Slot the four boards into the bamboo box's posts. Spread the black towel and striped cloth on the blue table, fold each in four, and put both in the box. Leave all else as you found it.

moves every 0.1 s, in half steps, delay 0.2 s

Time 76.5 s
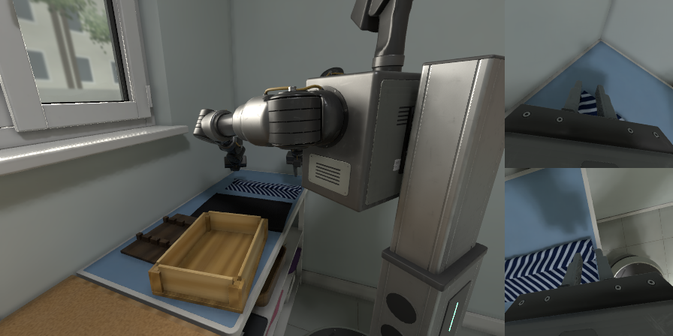C517 R553593515512595530593500462025e585486512 L470592550490563577599501513027e459518441

R452546411485502507500 L468538412481532499500
R459550428489502505500 L470558414486538500500
R470540445492500504500 L472560417487538501500
R484520470496500502500 L478550429490532500500
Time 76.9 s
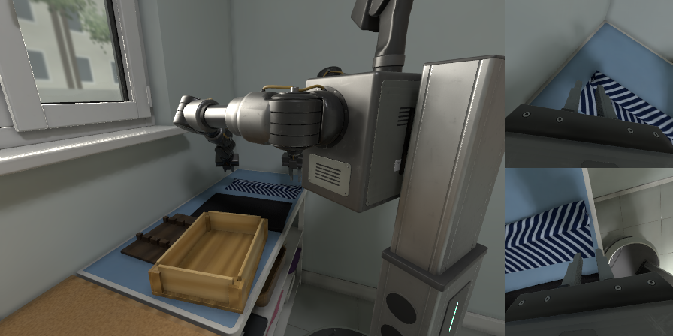C517 R543598496508598518592500461025e577491508 L463596531503573568600501494027e448514431

R496508488497500501500 L486536449493524500500
L492520473
L497510491
hold
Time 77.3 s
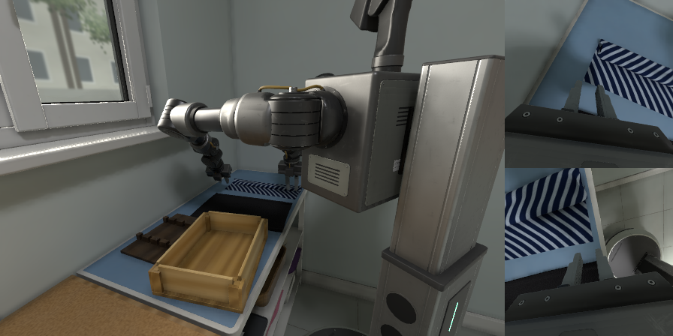C517 R541601492507598516592500461025e575494508 L460603521514576563598500478027e442516425

R500500500
hold
R504508505500500500504 L503502509500500500504
R509522516 L507510529
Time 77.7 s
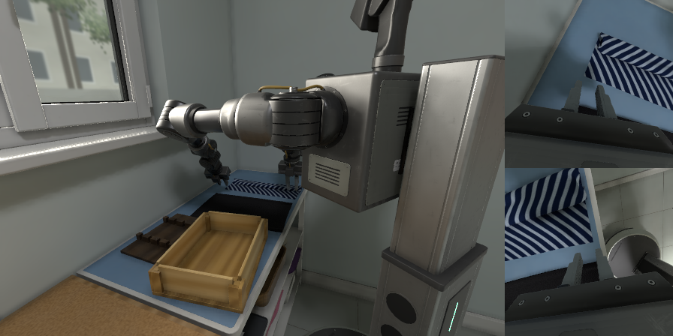C517 R541601492507599516592500461025e575494508 L460604521514576563598500478027e442517424

R514538529 L509522550
R518552537 L512532564
R516554533 L510536556
R511548520e513550516 L508536535
